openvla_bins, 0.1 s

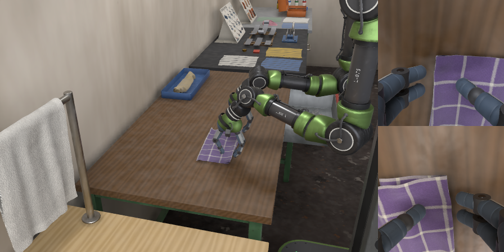R 209 4 1547, 3 89 45, 94 13 -31, 34, tips 0 -26 145, 12 25 147, -12 25 147. L 150 93 1373, 3 89 45, -96 -10 26, 34, tips 0 26 146, 12 -25 147, -12 -25 147. Base. Camera 1585, -3 -89 -45

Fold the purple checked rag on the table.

128 131 130 128 128 128 70 128 128 128 128 128 128 128 128 128 128 132 130 128 128 128 69 128 128 128 128 128 128 128 128 128 128 128 128
